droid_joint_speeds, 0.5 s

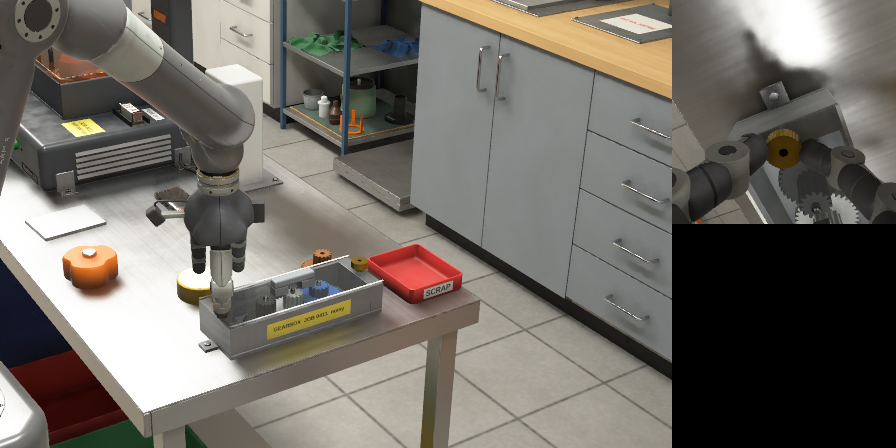R joints -1 15 13 116 -20 57 -59, 510 102 85, 0 0 -100, 49 87 0, 21, tips 0 -24 176, 30 101 174, 0 21 178, -30 101 174. Torso joints 741. Camera -233 -1142 919, 55 71 -44, 80 -60 2

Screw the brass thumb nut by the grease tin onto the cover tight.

[-0.13, 0.00, -0.15, 0.00, 0.05, -0.01, 0.98, 0.96, 0.000, 0.000, 0.000, 0.000, -0.007, 0.002, 0.000, 0.000, 0.000, 0.000, -0.012, 0.003, 0.000]
